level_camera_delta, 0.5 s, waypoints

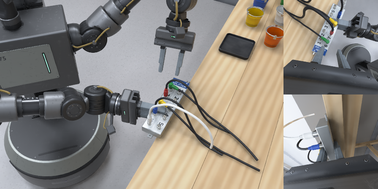R 58 686 509, 97 0 -25, 0 100 0, 22. L 85 619 627, -13 90 -41, -96 -1 29, 41. Camera 1497, 0 76 65, 100 0 0

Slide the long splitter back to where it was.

R500502500500500501479 L542531511501524499539
